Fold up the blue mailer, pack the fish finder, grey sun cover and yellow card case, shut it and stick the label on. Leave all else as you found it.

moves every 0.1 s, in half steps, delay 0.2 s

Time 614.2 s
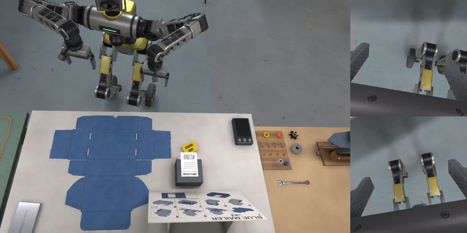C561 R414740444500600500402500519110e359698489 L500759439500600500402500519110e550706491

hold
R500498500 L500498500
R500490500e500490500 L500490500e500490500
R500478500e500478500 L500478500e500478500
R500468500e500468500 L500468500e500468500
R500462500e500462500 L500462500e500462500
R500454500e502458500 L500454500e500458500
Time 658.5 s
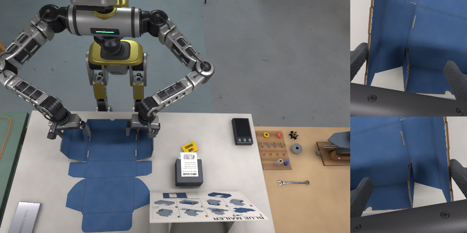C561 R415762362515598491401515494110e348711408 L491761366486598488401485495110e552707420

R452532498498500510500 L546534502
R484510499
L502500500
hold
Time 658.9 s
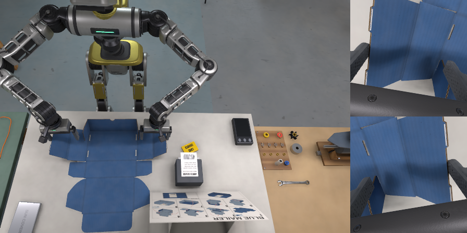C561 R401771361506599489400505494110e343713413 L504771367495599489400494495110e556709425

R498500494502500500500 L502498494502500498500
R488496459512500502500 L518496461512500498500e477488471
R477494421520500503500 L531494425520500499500
R488500401516500503500 L524500405516500501500
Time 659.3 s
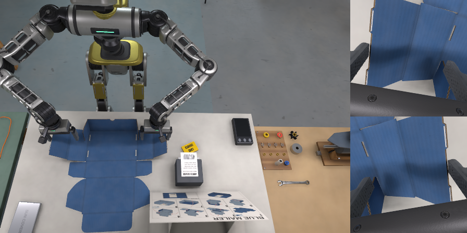C561 R401771360505599491400505494110e343713413 L505771366496600491400495495110e556709425

R508508400e588488449 L504508400
R533526417 L475526413
R556546440498500500500 L449546434
R573564471 L432564461
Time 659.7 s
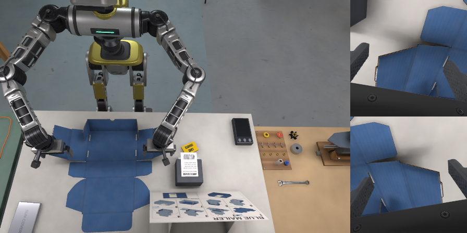C561 R400771339504600501400504495110e359711402 L508771345495600501400495494110e542708412

R578568493 L423568485
R556548504 L444548498
R522518503 L478520501
hold
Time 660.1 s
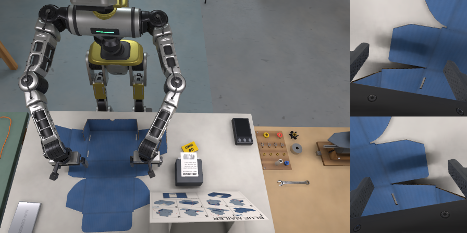C561 R416785334504600501400504494110e380716397 L493784338495600501400495495110e522714404

L498500500
R500502500 L498502500
R504516502 L496516502
R508532504 L496532506
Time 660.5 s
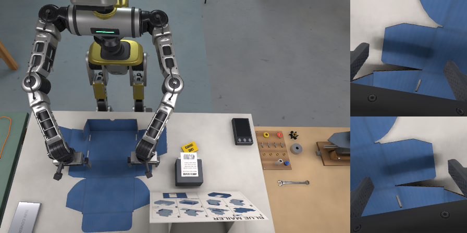C561 R416785334504600500400504495110e382717397 L492785338496600500400496494110e520715404

R510532504500498500500 L494532506
R508522502 L492522502
R512510500 L486510499
R516504501 L480504499
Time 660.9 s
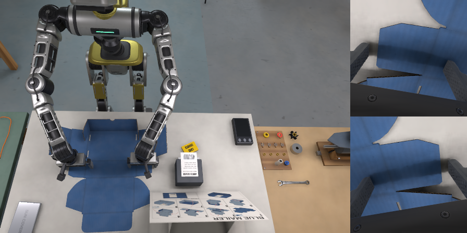C561 R418791335504600500400504494110e385719398 L491791339496600500400496494110e519718404

R518504501 L482504499
hold
R508498500 L496500500
R506494500 L496494500
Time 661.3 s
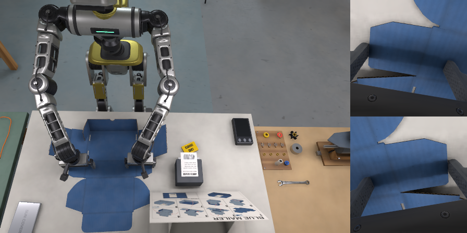C561 R420792335503600500400503494110e388720398 L488792339497600500400497494110e516718404

R506488500 L496488500
R506484500 L494484500
R506488502500496498500 L496488502500504502500
R504494506500490498500 L496494504498510502500
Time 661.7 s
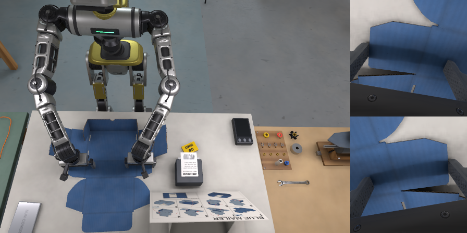C561 R420790335503600500400503494110e387719398 L489790339496600500400496494110e517718404

R504498504488492498500 L498500504488508502500e538496510
R504502500472498495500e427506511 L498502502474504501500
R504502500464500495500 L496502500466500501500
R504502502466500495500 L496502500464498501500
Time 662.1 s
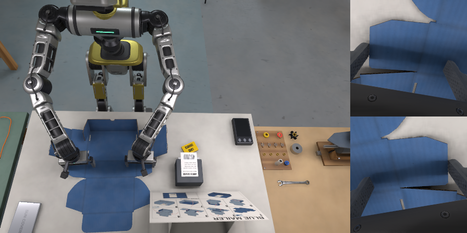C561 R420790335504600494401503490110e382719398 L489790339496600493400496499110e521717405

R506502500478504495500 L496500500476494501500
R506498496490510496500 L494498496492490504500
R506488496499508486500 L494488496497492514500
R508474500503502474500 L492474500499498526500
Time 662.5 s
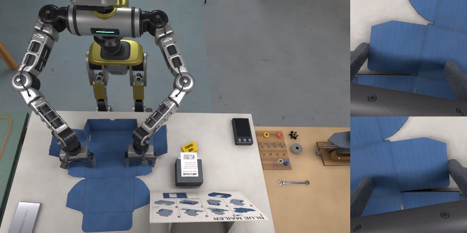C561 R420790335506596473400504492110e369721401 L489790339497596473400496496110e532718409

R510462502503500466500 L490462502501502534500
R514456503505498464500 L486458499503502536500
R518456501513496469500 L482458497509504532500
R524458501519494473500 L476458497515506531500
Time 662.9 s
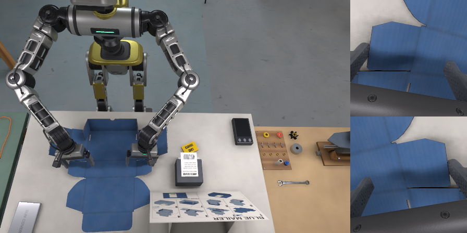C561 R421784335523594474403522495110e363721403 L488784339480594472403477494110e538718412

R530464501519492479500 L470462497515508525500
R530470501517492485500 L470470499513506517500
R530480501 L470482499510504508500e479490483
R530494501504498496485 L470496497504502504485
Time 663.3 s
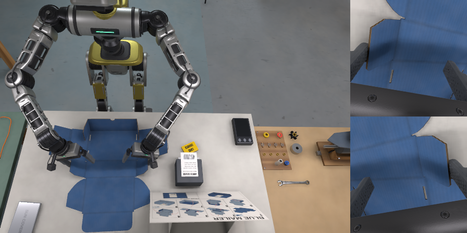C561 R425775335540591487408539495110e363720403 L483775338461590482409460495110e538717412

R530508501 L472506497
R528516501500500500472 L472516499500500500485
R528518503e518502497 L472518499
R530518503500500500485e520500495 L470518499500500500485
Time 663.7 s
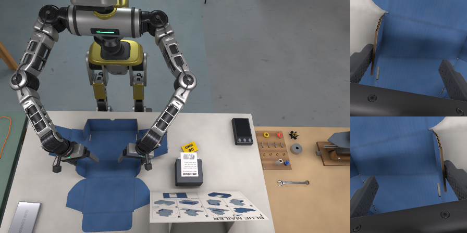C561 R432775335542590491409542495082e369720401 L477775338459590485410458495081e534716410

R528520501 L472522499
R526524501500500500489 L474526497500500500490
R520532501 L480532497
R516536501500500498495 L482534499500500500495
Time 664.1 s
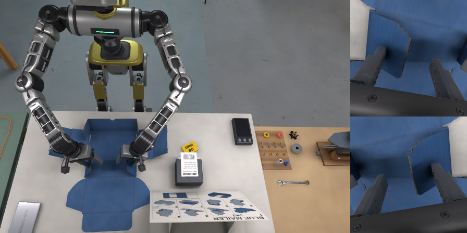C561 R438779336542590491409542495055e373721400 L471779338459590486409458495055e529718408

R510534500 L488532500
R508526500 L492526500
R504516500 L496518500
R502508500500500502500 L500508500
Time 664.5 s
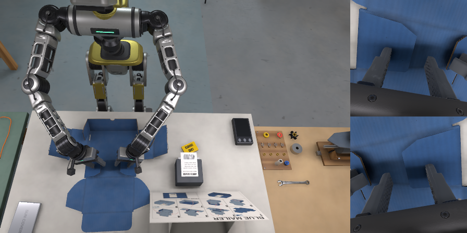C561 R441786336543590491410542494050e378724400 L467786338459590486409458495050e524722407

R494492500500500508500 L506492500500500494500
R486472499499500516500 L516472501501500484500
R472462497497500526500 L528462501501500474500
R464468497497500534500 L536468503501500468500
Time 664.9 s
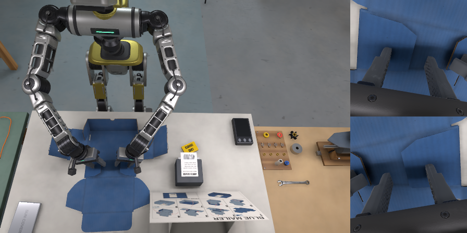C561 R441785336538592490408538495050e379724400 L468785338463592486408462495050e524722407

R454484496499500536500 L544484504503500464500e494464488
R450496496499500534500 L550496502503500464500e490468488
R464502499499500524500 L536500501501500476500
R486502499
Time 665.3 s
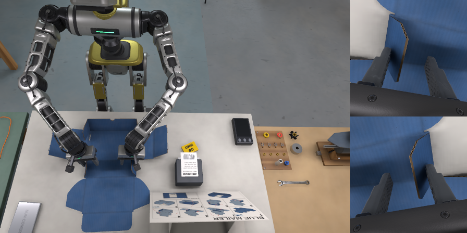C561 R432780335514598489401514494050e379717397 L477780338487598487401486494050e524714405

hold
hold
hold
hold
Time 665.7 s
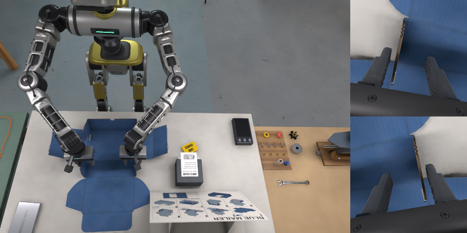C561 R429780335507599488400507494050e379715397 L480780338494599487400493494050e524712404

hold
R484514493510500508480 L516516493510500492480
R470526489517500515500 L530528489519502487460
R480520491512500510500 L520520493514502491460
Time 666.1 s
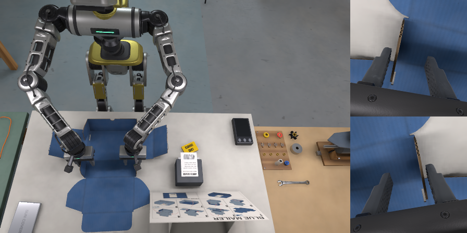C561 R428780335507599489400506494048e379715397 L480780338495599488400494494050e524712404

L506506498504500496489
hold
R498500500
R492500498 L496502502
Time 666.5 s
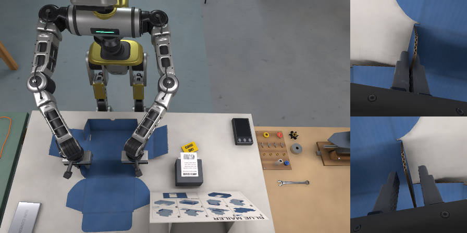C561 R425784334500600496400500494030e388715396 L484784337500600496400500495002e515713402

R488500500 L490502502500500500500
R488500500 L484500501498500500500
R488500502 L484500499496500500500
R492496506502500500500 L492496502482500499500
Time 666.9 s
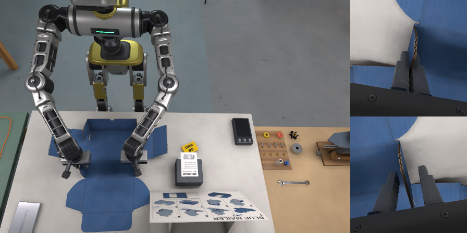C561 R423784334500600496400500494030e386715396 L483784337501600496400500495002e515713402

R496492512504500500500 L498492508468500499500
R501490514504500500500 L499490514460500498500
R499490514504500500500 L499492516458500498500
R497490516506500500500 L499492516456500498500
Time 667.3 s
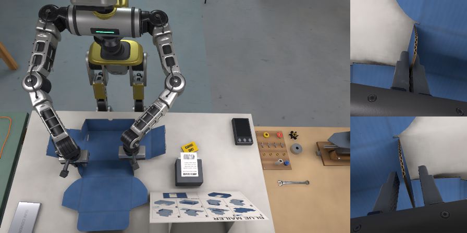C561 R422782335500600498400500494030e384715396 L481782338502598479400501494002e522712404

R499490516506500500470 L499494518456502498500
R502492512 L497496514468502499500
Le512498506
hold
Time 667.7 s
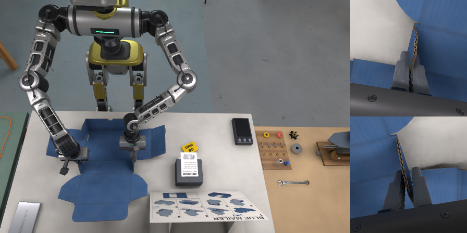C561 R422780339500600502400500494003e381715396 L481780342503587450400500495002e535713409

L502500496496500498528
hold
L502500498
hold
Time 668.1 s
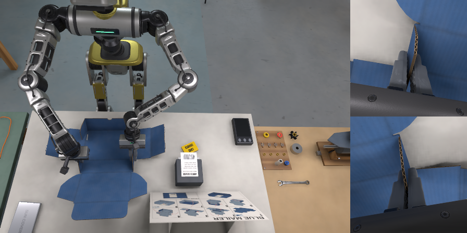C561 R421780339500600502400500494002e380714397 L481780342503586449400500494023e536712409

hold
R500500502486500499500e468496503 L498502510510496500500
R500500508472500499500 L495506524528492501500
R497500514464500499500 L491506534536490499500
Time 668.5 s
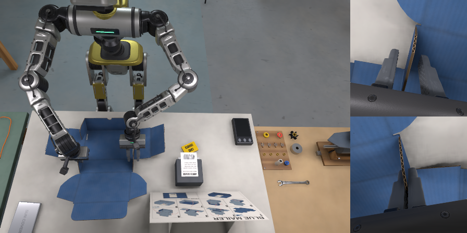C561 R421780339500600502400500494002e381714396 L481780343504586449400501494030e536712409

R497500516462500498500 L491508536538490500500
R499500516462500498500 L493510536540488500500
R499500516464498499500 L491508536540488500500
R499502516464498497500 L490506538540490500500
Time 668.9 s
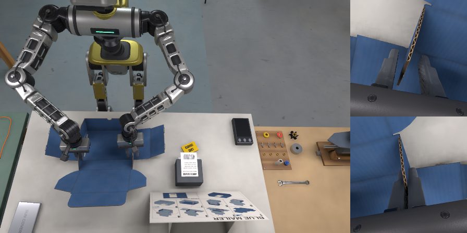C561 R421780342501597475400499495002e367714400 L479782350507596474401503487030e532712407

R499504516464500497500 L491504536538490500470
R502502512474500499500e479506513 L493504526526492501500
L498502510510496500500
hold
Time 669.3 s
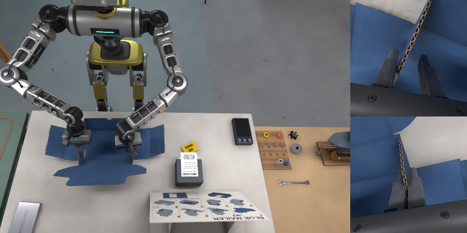C561 R421780346503587450400500495002e357717405 L477783358508600503402508480030e525713404

hold
L500500498500500500500
hold
hold
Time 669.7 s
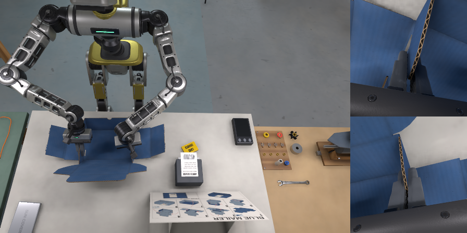C561 R421780346502586449400500495002e357717405 L477783358508600505402508480002e524713404

R500500500498500500538
hold
hold
L500500500
